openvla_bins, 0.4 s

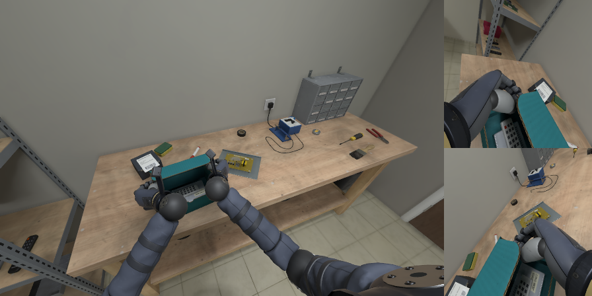R -55 67 704, -61 -6 79, 77 -28 57, 0, tips 15 38 124, 21 52 124, 4 52 124, -13 51 121, -27 50 109. L -261 133 624, -14 -21 97, 96 -28 8, 0, tips 15 -38 125, 20 -51 124, 4 -52 125, -12 -51 121, -27 -50 109. Base. Camera 680, 0 -77 -64

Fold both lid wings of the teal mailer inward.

136 157 130 162 115 141 0 128 128 128 128 128 128 128 128 128 128 128 128 128 128 128 136 156 130 162 118 142 0 128 128 128 128 127 129 128 128 128 128 128 128 128 128 128 128 128 128
